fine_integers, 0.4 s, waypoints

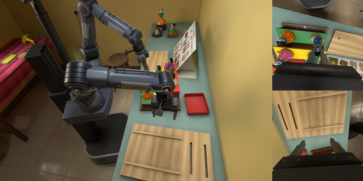R 469 -410 1021, 0 1 -100, -93 36 0, 86. L 444 11 1003, 20 -3 -98, 17 98 0, 17. Base. Camera 361 -833 1670, -1 69 -72, 99 -11 -12
46920,-40967,102150,-17704,25888,79,8622,44374,1150,100255,2552,29299,-216,1733,0,0,0

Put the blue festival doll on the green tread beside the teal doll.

46921,-40958,102151,-17705,25890,71,8622,44975,-182,97437,2786,29321,-341,1560,0,0,5
